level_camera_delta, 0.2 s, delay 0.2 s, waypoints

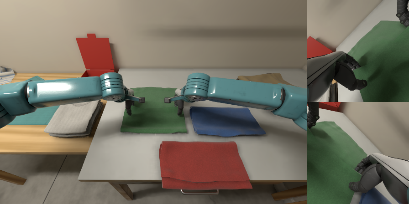R 115 425 383, 0 100 -4, 1 4 100, 38, tips 15 20 124, 21 74 126, 4 73 125. L -106 425 383, 0 100 -5, 0 -5 -100, 38, tips 15 -20 125, 21 -73 125, 4 -73 125. Base. Head 0 45. Camera 1298, 0 71 71, 100 0 0

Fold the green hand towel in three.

R500502510515500500499t500500500i500500500m500501500 L500501509516500500501t500500499i500500500m500499500 B499500500 E500499
